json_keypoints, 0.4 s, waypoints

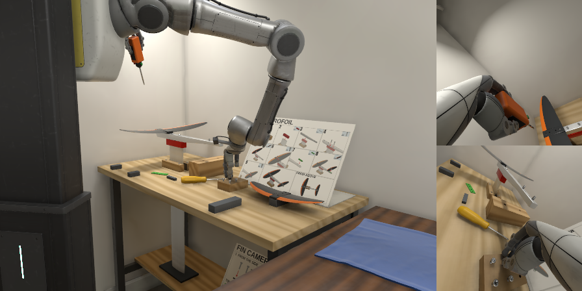R 457 -410 49, 5 2 -100, 96 26 6, 3, tips 17 41 134, 26 59 135, 7 62 136, -11 44 69. L 634 28 551, 39 -9 -92, -82 42 -39, 36, tips 14 -24 134, 26 -76 136, 7 -77 136, -12 -67 131. Base. Camera -829 -554 391, 97 14 -17, 15 -99 0
{"right": {"points": [451.0, -413.3, 169.3, 446.1, -413.4, 48.8, 468.5, -407.3, 50.1], "thumb": [17.0, 41.1, 134.2], "index": [26.0, 59.4, 135.1], "middle": [6.8, 61.6, 135.6], "ring": [-10.8, 43.6, 69.3]}, "left": {"points": [587.9, 38.8, 661.2, 611.4, 39.7, 540.2, 657.1, 16.2, 561.8], "thumb": [14.3, -24.5, 133.8], "index": [25.7, -76.0, 135.7], "middle": [7.5, -76.8, 135.5], "ring": [-11.6, -67.1, 130.5]}, "base": [0.0, 0.0, 0.000]}

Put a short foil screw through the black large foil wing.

{"right": {"points": [450.8, -413.1, 172.6, 447.9, -412.9, 52.3, 467.1, -407.5, 53.5], "thumb": [16.9, 42.0, 134.1], "index": [25.8, 59.0, 134.9], "middle": [6.8, 60.8, 135.3], "ring": [-10.8, 43.6, 69.6]}, "left": {"points": [587.9, 39.4, 662.6, 616.7, 36.8, 544.3, 650.5, 19.5, 560.1], "thumb": [15.3, -60.3, 120.9], "index": [23.0, -56.3, 129.9], "middle": [5.5, -61.8, 130.5], "ring": [-11.6, -64.3, 129.4]}, "base": [0.1, -0.1, 0.000]}
